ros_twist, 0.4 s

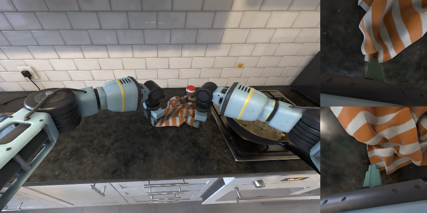R 540 -192 923, 0 0 -100, 95 -30 0, 0. L 552 32 924, 1 0 -100, -78 -62 0, 0. Base. Head 0 42. Camera 142 0 1410, 74 0 -67, 0 -100 0

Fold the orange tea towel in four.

right_twist: {linear: {x: -0.075, y: 0.034, z: -0.003}, angular: {x: 0.00, y: -0.01, z: -0.07}}
right_gripper: {position: 0.000}
left_twist: {linear: {x: -0.073, y: 0.065, z: -0.003}, angular: {x: 0.00, y: 0.01, z: 0.15}}
left_gripper: {position: 0.000}
cmd_vel: {linear: {x: 0.000, y: 0.000}, angular: {z: 0.000}}
head: {pan: 0.00, tilt: 0.00}
